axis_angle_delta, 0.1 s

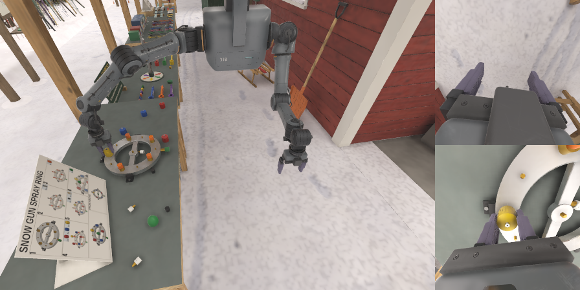R 328 -734 63, 0 0 -100, -29 96 0, 38. L 542 206 48, 0 0 -100, 0 -100 0, 94. Base. Camera 1157 -175 832, -73 4 -69, 8 100 -3

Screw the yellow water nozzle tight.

right position: 0.0 0.0 0.0; rotation: 0.00 0.00 -1.00 0.5; gripper: 5.4
left position: 0.0 0.0 0.0
